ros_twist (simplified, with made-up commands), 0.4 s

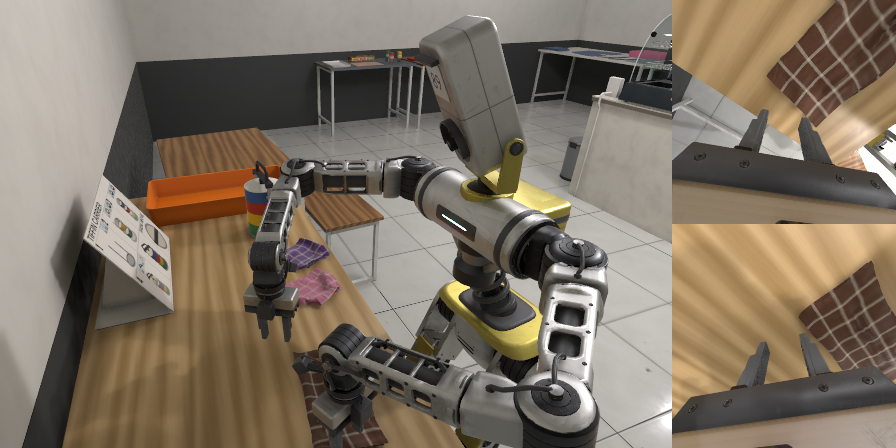R 461 -143 76, -2 2 -100, -79 62 3, 43. L 429 154 74, -4 0 -100, -93 -36 4, 43. Base. Camera 653 584 760, -38 -79 -48, -90 43 0

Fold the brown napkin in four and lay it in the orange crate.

right_twist: {linear: {x: 0.005, y: -0.002, z: 0.004}, angular: {x: -0.04, y: -0.07, z: -0.08}}
right_gripper: {position: 0.043}
left_twist: {linear: {x: -0.009, y: 0.007, z: 0.005}, angular: {x: 0.01, y: -0.08, z: 0.11}}
left_gripper: {position: 0.043}
cmd_vel: {linear: {x: 0.000, y: 0.000}, angular: {z: 0.000}}
